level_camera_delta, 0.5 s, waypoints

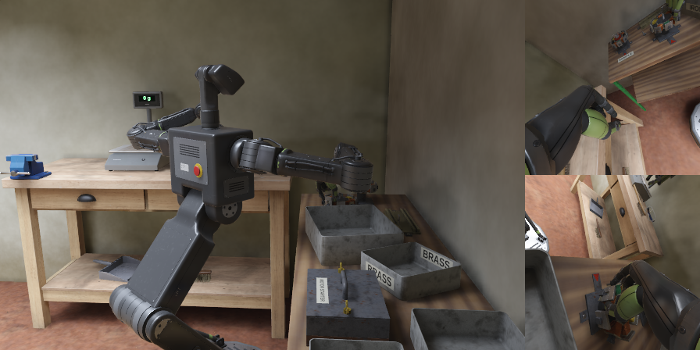R 244 463 1703, 19 97 16, -64 0 77, 20, tips 10 25 123, 16 74 125, 6 45 63, -10 43 56, -22 41 51. L -157 340 2030, 1 100 0, -98 1 -21, 0, tips 15 -36 124, 16 -58 125, 6 -43 75, -10 -40 66, -21 -39 59. Base. Camera 562, 0 21 98, 100 2 0

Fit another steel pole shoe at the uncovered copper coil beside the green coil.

R502479506483501519485t505507501i500490500m500499511r500497510l501498508 L500500500501501499500t500500500i500499501m500500500r500501500l500500500 B500500500
